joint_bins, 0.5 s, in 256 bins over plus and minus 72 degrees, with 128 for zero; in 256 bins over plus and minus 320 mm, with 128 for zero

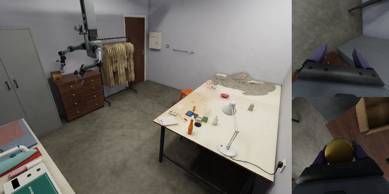R joints 66 62 -76 108 -77 -28 -35, 490 -350 359, 29 -9 -95, -25 -97 1, 70. L joints 45 58 -78 117 -44 -52 10, 440 240 264, 48 -1 -87, 81 -36 45, 82. Torso joints 633. Base. Camera 1148 2517 1125, -61 -64 -46, -73 69 1

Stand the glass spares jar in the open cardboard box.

127 133 129 125 129 128 130 164 128 128 128 128 128 128 128 223 128 128 128 128
